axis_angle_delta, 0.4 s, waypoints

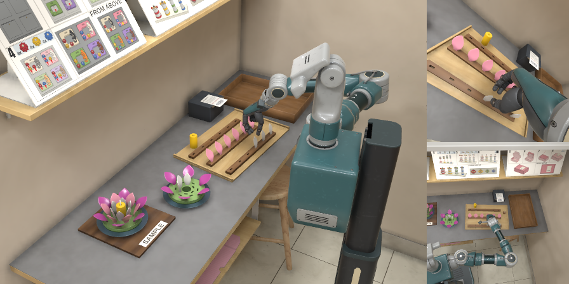R 331 -475 86, -12 4 -99, 95 -27 -13, 16, tips 15 31 125, 23 62 125, 6 62 126, -10 40 66, -22 39 59. Base. Camera -10 1113 1125, 25 -79 -56, -95 -30 0

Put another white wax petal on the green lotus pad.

position: -0.4 0.2 -3.4; rotation: -0.25 0.97 0.00 0.5; gripper: 1.6; thumb: 0.0 0.0 0.0; index: 0.0 0.0 0.0; middle: 0.0 0.0 0.0; ring: 0.0 0.0 0.0; little: 0.0 0.0 0.0
base: 0.0 0.0 0.0
